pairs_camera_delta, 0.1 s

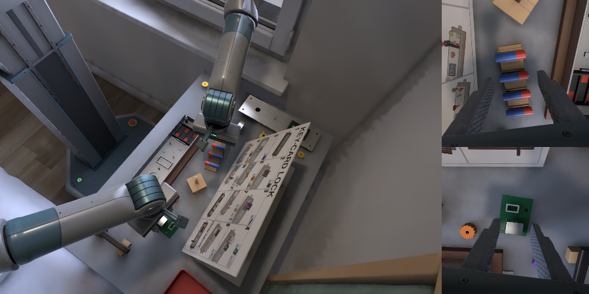R -171 216 789, -6 45 89, -61 69 -39, 46. L -20 14 890, -5 44 89, -94 -31 10, 67. Base. Camera 852, 5 -45 -89

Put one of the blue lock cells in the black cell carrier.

R: position x=+0 y=+1 z=+1 rotation rx=-0.3 ry=+0.1 rz=+0.0 | L: position x=+0 y=+0 z=+1 rotation rx=-0.6 ry=+0.2 rz=+0.2 | base forward=+0 left=+0 turn_left=+0.0
